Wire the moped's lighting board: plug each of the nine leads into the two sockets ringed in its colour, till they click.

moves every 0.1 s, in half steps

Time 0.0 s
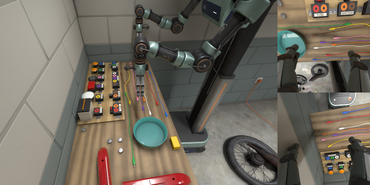C543 R502621544500600500505500400126t500425646i512574647m488574647e578588547 L504627406500600500495500600126t500575645i512426647m488426647e581588410

R503498500 L503498500
B500499504
B502498516
L502498499 B503496532
B505495548
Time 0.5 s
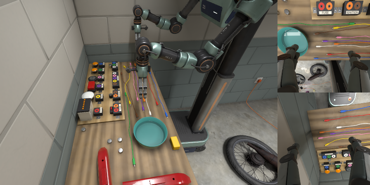C543 R498621537500600500511500401126t500425646i512574647m488574647e574588546 L507627400500600500489500599126t500575645i512426647m488426647e583588408

B506493560
B508492570
B508491574
B508492574
B507492571
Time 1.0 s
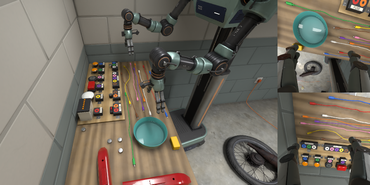C543 R481621505500600500535500406126t500425646i512574647m488574647e554588533 L525627374500600500465500594126t500575645i512426647m488426647e596588402

B507493565
B506494553
B504496540
B502497524
hold
